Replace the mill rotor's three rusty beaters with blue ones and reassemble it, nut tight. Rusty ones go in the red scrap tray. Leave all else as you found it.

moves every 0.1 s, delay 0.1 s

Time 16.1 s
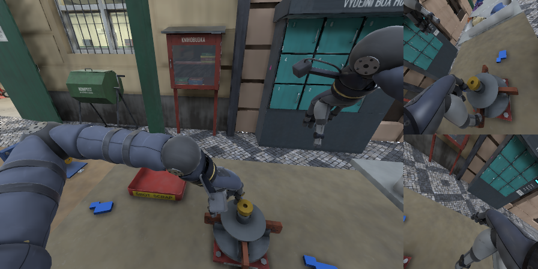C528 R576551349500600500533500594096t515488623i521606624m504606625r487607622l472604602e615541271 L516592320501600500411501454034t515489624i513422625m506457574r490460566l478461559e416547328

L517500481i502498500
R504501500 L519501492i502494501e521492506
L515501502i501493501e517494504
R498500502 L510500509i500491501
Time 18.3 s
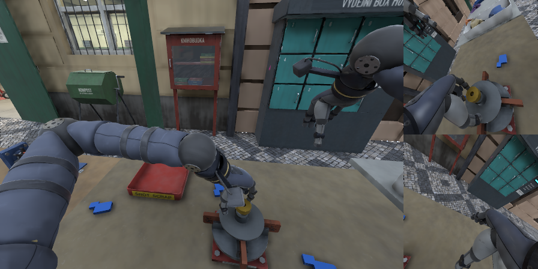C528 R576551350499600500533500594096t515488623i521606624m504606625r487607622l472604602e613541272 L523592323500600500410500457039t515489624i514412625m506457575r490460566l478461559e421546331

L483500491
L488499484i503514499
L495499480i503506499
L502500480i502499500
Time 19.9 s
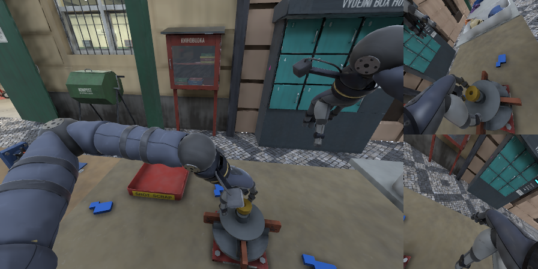C528 R576551350499600500533500594096t515488623i521606624m504606625r487607622l472604602e614541272 L522592323500600500410500457042t515489624i514407624m506457575r490460566l478461559e421546331

L486500494i500511501
L489500488i502512501
L494500482i503513501
L501500477i504514501
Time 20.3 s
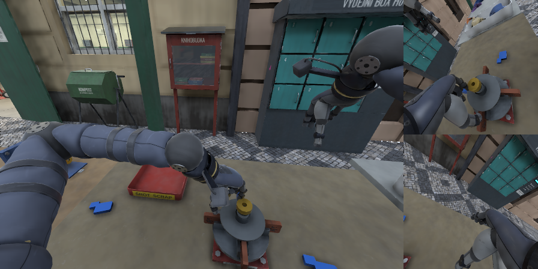C528 R576551349499600500533500594096t515488623i521606624m504606625r487607622l472604602e614541272 L517592322500600500410500455040t515489624i512410625m506457575r490460566l478461559e415547328

L509500474i504510500e513494505
L515500481i502499500e519492506
R504501500 L517501492i501496500
L515501500i500494501
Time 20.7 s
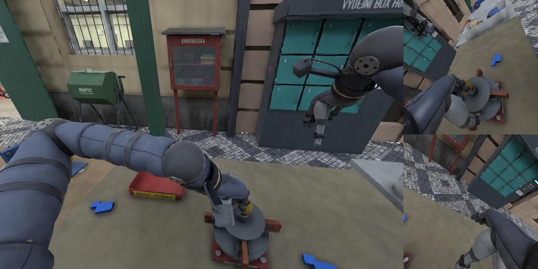C527 R576551350499600500533500594096t515488623i521606624m504606625r487607622l472604602e614541273 L519592315500600500410500456032t515488624i516427625m506457574r490460566l478461559e421545332

R497500502 L512501507i499492501
L509500512i499491501
R500500500 L504500517i498491500
L501500521i498493499
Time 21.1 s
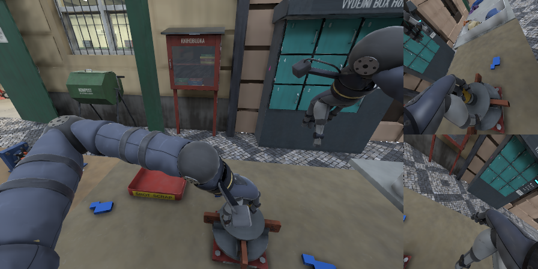C527 R576551350499600500533500594096t515488623i521606624m504606625r487607622l472604602e614541273 L525592316500600500409500458034t515488624i518421626m506457575r490460566l478461559e425545333

L505501518i498500499
L512500512t500495500i498498500
L511499505t500488500i499498500
hold
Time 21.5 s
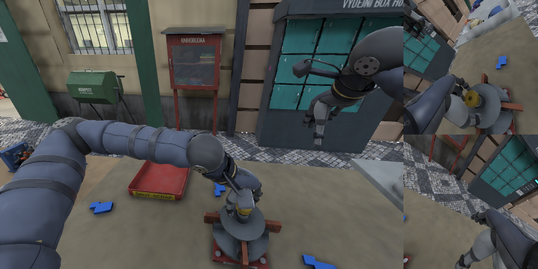C528 R576551350500600500533500594096t515488623i521606624m504606625r487607622l472604602e614541272 L528592322500600500410500457038t515488624i515413625m506457575r490460566l478461559e428546333

Lt500490500
L499500501t500502499i500502500
Lt500497499i500508501m500500498r500500499l501500499
Lt501491498i501514500m500500497r500500497l501500497
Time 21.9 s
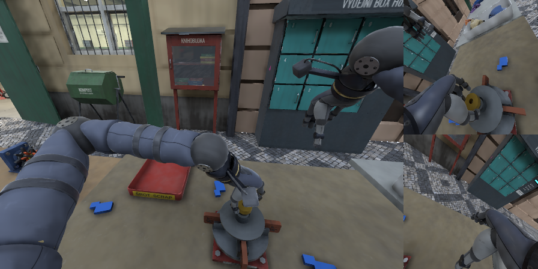C528 R576551350500600500533500594096t515488623i521606624m504606625r487607622l472604602e614541272 L529592323500600500410500457030t515480624i515412625m506457574r490460566l478461559e428546333

Lt501484497i501518499m500500497
Lm500500497r500500497l501500497
Lt501480496i501513498m500500497r500500497l501500497
Li501513498m500500497
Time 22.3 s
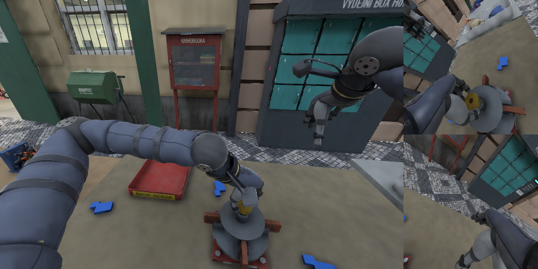C528 R576551350500600500533500594096t515488623i521606624m504606625r487607622l472604602e614541272 L529592323500600500410500457020t515477624i516426625m506457571r490460563l479461556e428546333

L502498501m500500497r500500497l500500498
L501496501t501481495i501513497m500500497r500500497l500500498
Lm500500497l500499498
Lm500500497r500499497
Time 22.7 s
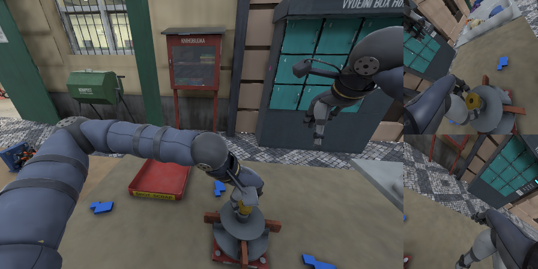C528 R576551350500600500533500594096t515488623i521606624m504606625r487607622l472604602e614541272 L529592323500600500410500457020t515476624i515426625m506457567r490460560l479461554e428546333

hold
L502498500m500499498l500499499
L502497500
L501492501m500499498r499499499
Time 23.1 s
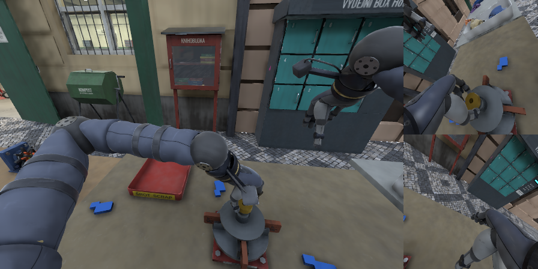C528 R576551350500600500533500594096t515488623i521606624m504606625r487607622l472604602e614541272 L529591323500600500410500457020t515476624i515426625m506456564r490460557l479460552e428546333

L498486501500502500500
L485485500500511500500r500498499l500499499
L467489498500522500500
L452498498500531500500
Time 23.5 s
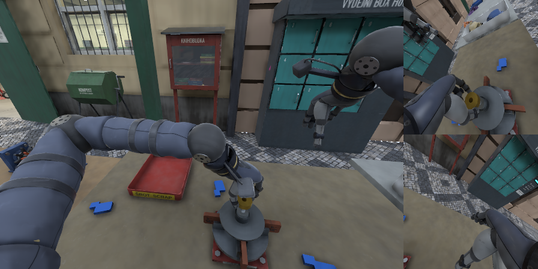C528 R576551350499600500533500594096t515488623i521606624m504606625r487607622l472604602e614541272 L526587323499600500407499463020t515475624i515424625m506455562r490458556l478459551e424545332

L444508498500536500500
L443519498499538500500e451533475
L445527498499537500500
L448534498500535500500
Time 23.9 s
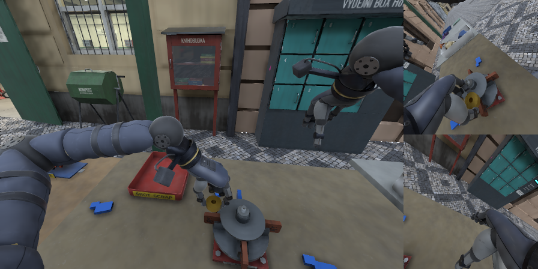C528 R576551350500600500533500594096t515488623i521606624m504606625r487607622l472604602e614541272 L504590322500600500401500512020t515475624i515424625m506455562r490457556l478458551e403555322

L450538498500533500500
L455543498499530501500
L461546498499526501500
L475545499500517501500
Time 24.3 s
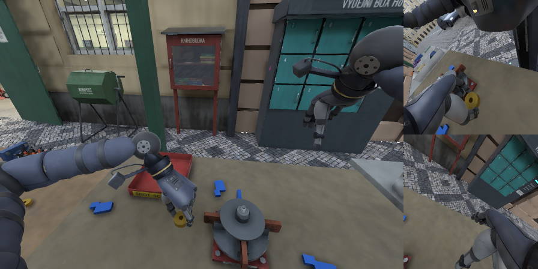C528 R576551350499600500533500594096t515488623i521606624m504606625r487607622l472604602e614541272 L483606321500600501418500557020t515474624i515424625m506455562r490457556l478458551e391564313

L489541499500508501500
L497532499
L500521500
L500510500
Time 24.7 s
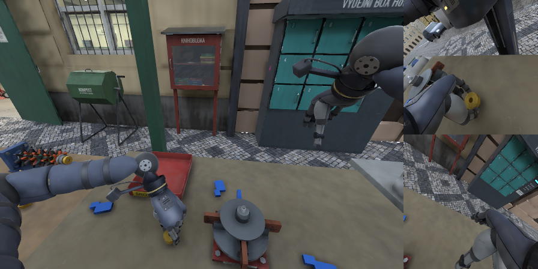C528 R576551350499600500533500594096t515488623i521606624m504606625r487607622l472604602e614541272 L476624321500600500428500570020t515474624i515424625m506455562r490457556l478458551e389569310

L500503499
hold
L500499500
hold
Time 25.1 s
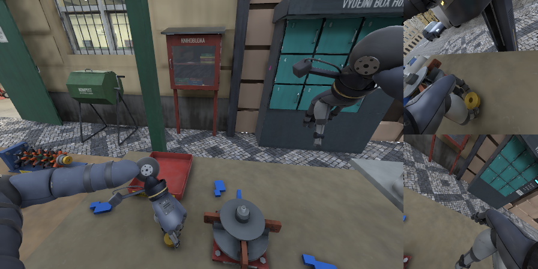C528 R576551350499600500533500594096t515488623i521606624m504606625r487607622l472604602e614541272 L476626321499600500428500570020t515474624i515424625m506455562r490457556l478458551e389570310

hold
hold
Ri501500500r500494501l500499500
Ri502500500m501500500r500467498l502482507
Rm502500500r502438474l505451500
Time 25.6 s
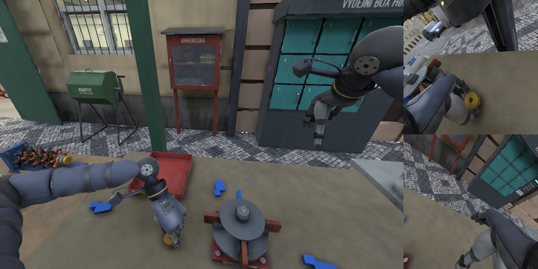C528 R576551350499600500533500594096t515488623i522605624m504606625r487603622l472603603e614541272 L476626321499600500428500570020t515474624i515424625m506455562r490457556l478458551e389570310

Ri502500500m502500500r502444453l507437475
Rr503468451l505455455
Rr502492471l503483458
Rr500499490l500499479
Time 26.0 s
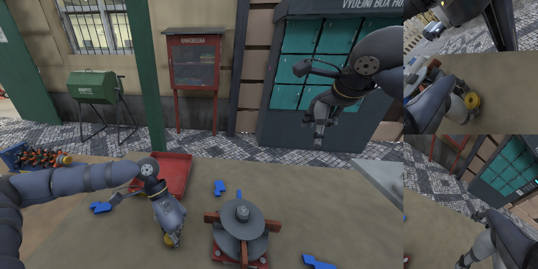C528 R576551350499600500533500594096t515488623i524605624m506606625r490540575l478538573e614541272 L476626321499600500428500570020t515474624i515424625m506455562r490457556l478458551e389570310

Rl501500496
R496502498t500507501i500490501m500492500r500501496l501500497 L500500500t501491498i501509499
R489507493500499500500t500512501i500485501m500488500 Lt500499500i500501500
R482511490500498500500t500512501i500486500m500488500 Lt500501500i500499500
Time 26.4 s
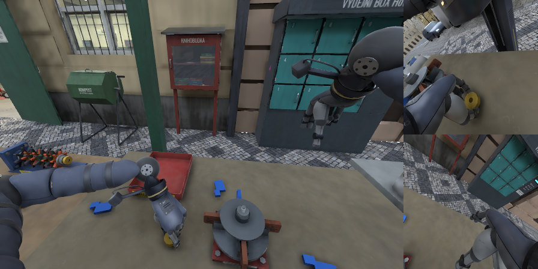C528 R575551349499600500533500594094t515491624i524599625m506602625r490540568l479538561e614541272 L476626321499600500428499570020t515475624i515424625m506455562r490457556l478458551e389570310

R479513488500498500500t500513500i500489500m500488500 Lt500503500i500497500
R477514487500497500500t500513500i500490500m500488500 L500495500t500503500i500496500e499496500
R477514487t500511500i500494500m500489500 L500485500t500510500i500493500m500501502r500501502l500501501e498491500
R477514487500498500500t500505500i500496500m500495500 L500472499i500496500m500501506r500501504l500501503
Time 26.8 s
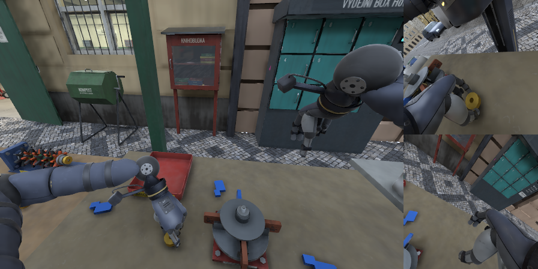C528 R565557344500600501529500596062t515508624i524584625m506586625r490540566l479539559e614544273 L476625321500600500428500570025t514478624i515420625m506455562r490458556l478458551e389570310

R477515487500497500500t500503500i500498500 L500460499t500508500i500499500l500502506
R477514487499497500500t501513499i499492500m500494499r500500498l500501499 L500450500i500502500m500500506r500501506
R477514487499498500500t500502500i500498500m500498500r500500499l500501500 L500445500m500500506l500501502
R477514487500498500500t500499500i500501500r499500500 L500445500t501501500m500500505r500501505l501500502
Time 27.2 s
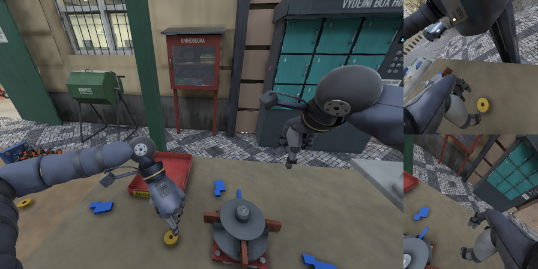C528 R555563338500600500526500597047t515517624i523578625m506580625r490540565l479539559e613546274 L476606321500600500428499569035t514487624i515418625m506457569r491459562l478460556e389565310

R477515487500497500500r500500501l500500501e497495502 L500449500m500500504r499500502
R477515487e495493503 L501457500r499500502
R478514487500498500500e494498505 L501468500l500500502
R477514487500497501500t500499500 L500480500r500500501
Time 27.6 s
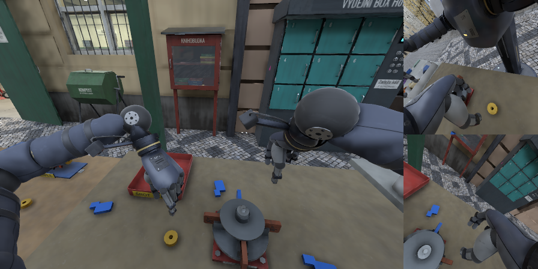C528 R545570332500600500523500597053t515513624i524581625m506581625r490540566l479539560e611545276 L476586321500600501428499570035t515488624i515419625m506457574r490460565l479460558e391559313

R477514488500497501500
R477514488500498500500
R477515487500498500500
R479518488499498500500 L500500500
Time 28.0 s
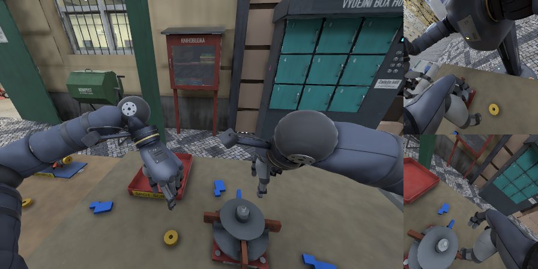C528 R535576327500600501519499598053t515512624i524581625m506581625r490540566l479539560e607546280 L476582321499600500428499570035t515488624i515419625m506457574r490460566l478461559e392558314

R484522490499498500500
R489525494
R494528497500499500500
R497529498
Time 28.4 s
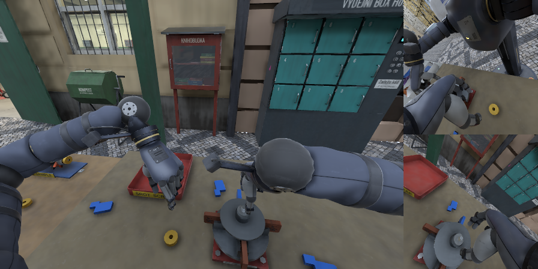C528 R529586323500600500517500599053t515512624i524581625m506581625r490540566l479539560e604550283 L476582321499600500428499570035t515488624i515419625m506457574r490460566l478461559e392558314

R499529499
R501526500t500508500i500492500m500492500
R501522500t500512500i500488500m500488500
R500515500t500512500i500488500m500488500
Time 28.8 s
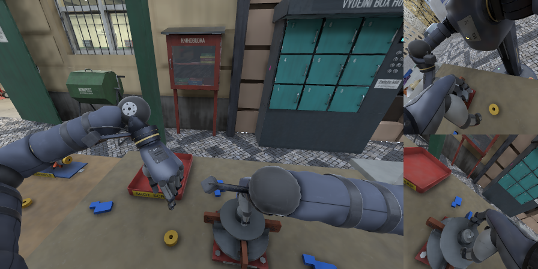C528 R529598323500600500516500599046t515516624i524577626m506577625r490540566l479539560e604556284 L476582321499600500428499570035t515488624i515419625m506457574r490460566l478461559e392558314

Rt500511500i500489500m500489500
Rt500503499i500497499m500498499
R500500499t502520495i499490497m500491496r500500498l500500498
Rt504535487i497483494m500484492r500500497
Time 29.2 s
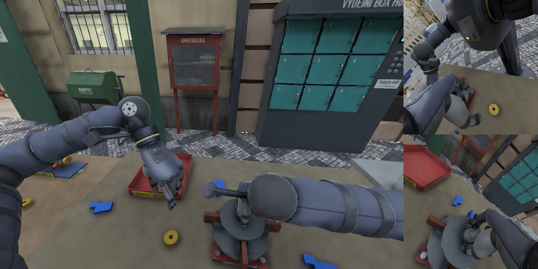C528 R529601323500600500517500599034t515521625i524571626m506570626r490540566l479539560e604558284 L476582321499600500428499570035t515488624i515419625m506457574r490460566l478461559e392558314

Rt505540483i497479493m499481491l501500497
Rt505540483i497477493m499479492r500500497
Rt505537485i497478493m499480492r500500497l501501498
Rt504529490i498482495m500484495l501500498
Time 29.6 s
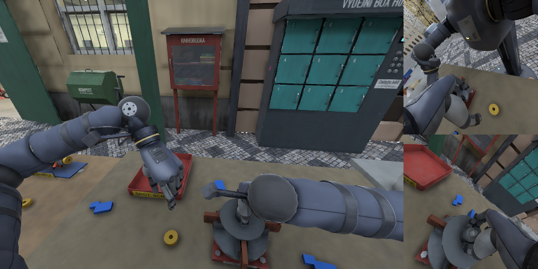C528 R529601323500600500516500599031t515524624i524570625m505569625r490540563l479539557e604558284 L476582321499600500428499570035t515488624i515419625m506457574r490460566l478461559e392558314

R500495500t504528491m501485495r500500497l500500498
R500484500l500500498
R500469500t503531489m500484494r500500497l500500498
R500452500t503535487i497480494m499483493r500501497l500501498
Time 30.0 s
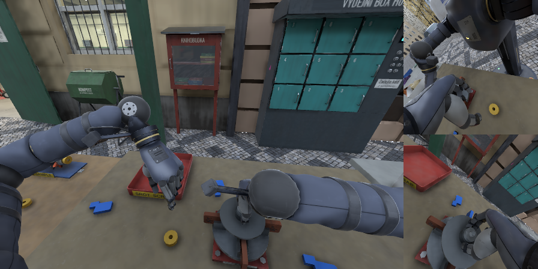C528 R529597323500600499516501599031t516523624i525570625m506569625r490540560l479540554e604557283 L476582321499600500428500570035t515488624i515419625m506457574r490460566l478461559e392558313

R508451503500502500500t503539484i497478493m499481492l500501498
R525463510500505500500t504540483i497477493
R542484516500509500500r499501499l500501499
R552504520501511500500l500501499
